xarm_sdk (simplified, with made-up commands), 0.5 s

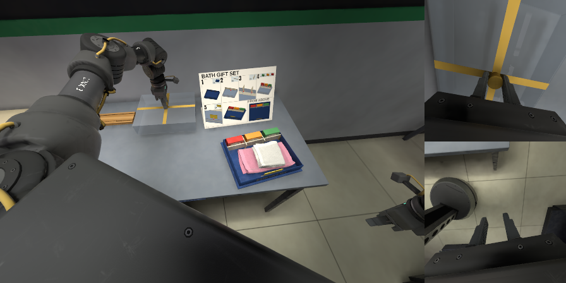R 400 -400 165, 0 0 -100, 65 -76 0, 34. L 603 545 121, 0 0 -100, -87 -50 0, 29. Base. Head 25 54. Camera 118 32 681, 53 25 -81, 42 -91 0
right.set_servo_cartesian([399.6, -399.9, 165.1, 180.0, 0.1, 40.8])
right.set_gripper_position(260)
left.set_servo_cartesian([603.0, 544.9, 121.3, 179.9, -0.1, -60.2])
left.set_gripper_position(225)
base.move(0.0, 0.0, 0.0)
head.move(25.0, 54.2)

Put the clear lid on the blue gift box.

right.set_servo_cartesian([398.9, -400.6, 165.1, 180.0, 0.0, 40.8])
left.set_servo_cartesian([535.3, 539.3, 176.0, 180.1, 0.1, -59.2])
left.set_gripper_position(4)
